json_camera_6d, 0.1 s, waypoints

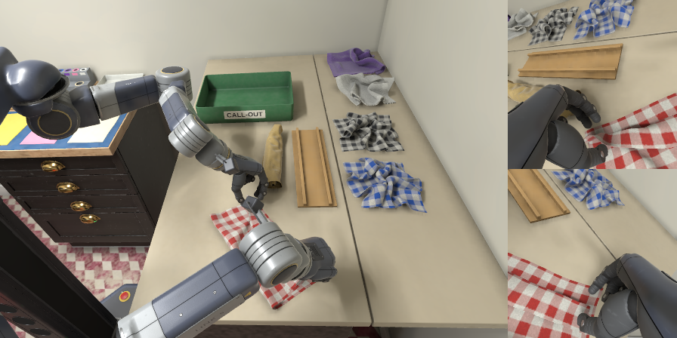R 94 202 639, -11 62 77, 89 -29 36, 17, tips 15 24 124, 15 70 126, 6 44 74, -10 40 66, -22 39 60. L -7 72 783, 9 84 53, -81 37 -45, 30, tips 15 -24 124, 24 -69 125, 6 -69 125, -10 -40 66, -22 -39 60. Base. Camera 641, -7 -72 -70
{"right": {"position": [0.094, 0.202, 0.639], "rotation": [-0.445, -0.727, 0.524, 0.889, -0.288, 0.356], "gripper": 0.017, "thumb": [0.015, 0.024, 0.124], "index": [0.015, 0.070, 0.126], "middle": [0.006, 0.044, 0.074], "ring": [-0.010, 0.040, 0.066], "little": [-0.022, 0.039, 0.060]}, "left": {"position": [-0.007, 0.072, 0.783], "rotation": [0.572, 0.391, -0.721, -0.815, 0.371, -0.445], "gripper": 0.030, "thumb": [0.015, -0.024, 0.124], "index": [0.024, -0.069, 0.125], "middle": [0.006, -0.069, 0.125], "ring": [-0.010, -0.040, 0.066], "little": [-0.022, -0.039, 0.060]}, "base": [0.000, 0.000, 0.000]}

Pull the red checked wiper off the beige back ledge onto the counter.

{"right": {"position": [0.097, 0.193, 0.629], "rotation": [-0.448, -0.740, 0.502, 0.883, -0.280, 0.376], "gripper": 0.017, "thumb": [0.015, 0.024, 0.124], "index": [0.015, 0.069, 0.126], "middle": [0.006, 0.044, 0.074], "ring": [-0.010, 0.040, 0.066], "little": [-0.021, 0.039, 0.060]}, "left": {"position": [-0.009, 0.059, 0.777], "rotation": [0.565, 0.411, -0.715, -0.819, 0.383, -0.427], "gripper": 0.030, "thumb": [0.015, -0.024, 0.124], "index": [0.024, -0.069, 0.126], "middle": [0.006, -0.070, 0.125], "ring": [-0.010, -0.041, 0.066], "little": [-0.021, -0.040, 0.059]}, "base": [0.000, 0.000, 0.000]}
